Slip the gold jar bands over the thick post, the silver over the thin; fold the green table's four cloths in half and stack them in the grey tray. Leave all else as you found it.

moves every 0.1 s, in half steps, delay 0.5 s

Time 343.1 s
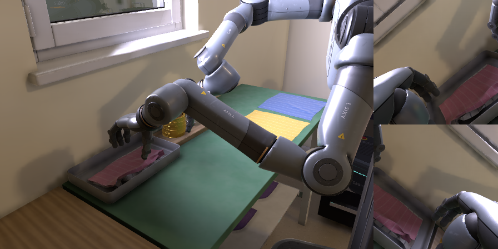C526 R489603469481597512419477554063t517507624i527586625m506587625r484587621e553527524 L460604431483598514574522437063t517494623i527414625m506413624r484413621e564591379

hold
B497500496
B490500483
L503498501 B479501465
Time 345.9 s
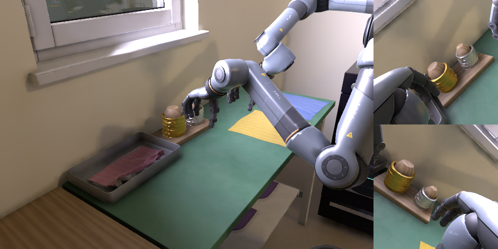C526 R544604510491599510429486569064t517507624i527587625m506587625r484587621e615521547 L509605477492599510564513424064t517494623i527414625m506413624r484413621e578596390

R562522561497492495500 L570522554495492496500e501502525
R563528558496498493500 L567526553497498495500e492500521
R562532556497500495500 L565530554497500495500e479498520
R563532555497500495500 L564532557497500495500e480498526
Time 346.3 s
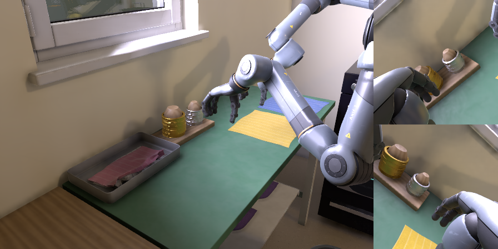C526 R557607525493600506421491560064t517507624i527587625m506587625r484587621e633516560 L526607488493600506573509433064t517494623i527414625m506413624r484413621e585600397

R566534556497500495500 L564534557497500495500e475496529
R565534554495500496500 L563534555497502495500e483496534
R557536548497500495500 L558536549497502495500e482494532
R548542541497502495500 L549542543497500495500e473490525
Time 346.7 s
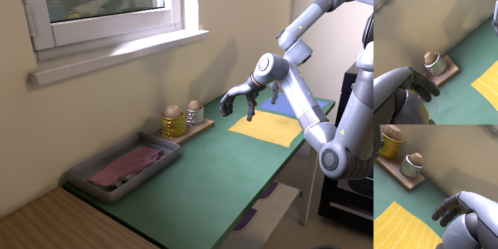C526 R571612539496600503418496557064t517507624i527587625m506587625r484587621e650514566 L542613500496600503577504437064t517494623i527414625m506413624r484413621e587601404

R529548525 L529548525e481494511
R512550512500500500500 L511550510e498500497
R504542502 L502542503
R501528497 L500530500
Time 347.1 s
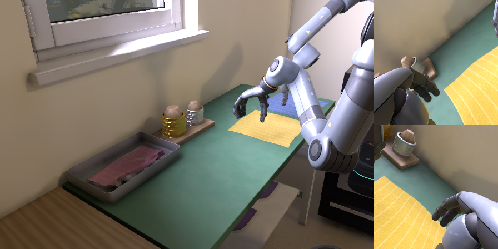C526 R585620551499600500417500556064t517507624i527587625m506587625r484587621e665514568 L556621512500600500577500436064t517494623i527414625m506413624r484413621e582600410

R499514498 L502516499
hold
R500500500
hold
